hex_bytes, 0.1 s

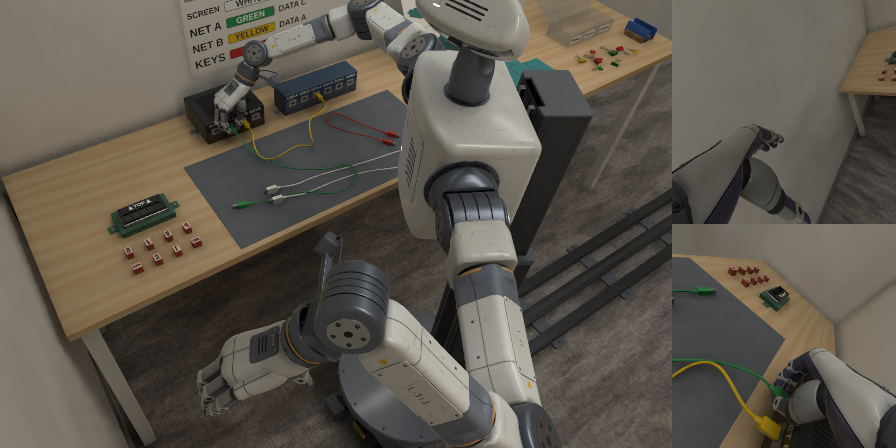R -257 1049 1281, -3 100 -4, -78 -5 -62, 8, tips 19 36 124, 24 60 125, 7 59 125, -10 43 56, -22 42 51. L -69 669 317, 0 100 0, 100 0 5, 96, tips 15 12 123, 21 -106 124, 4 -106 125, -13 -107 122, -28 -104 102. Base. Camera 1097, 3 75 66, 100 -4 0

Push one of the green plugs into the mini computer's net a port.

7EF7FE800800800800FFF7F07FA80B800800800800800800800800800800800800800800800800800800000800800800800800800800800800800800800800800800800800800
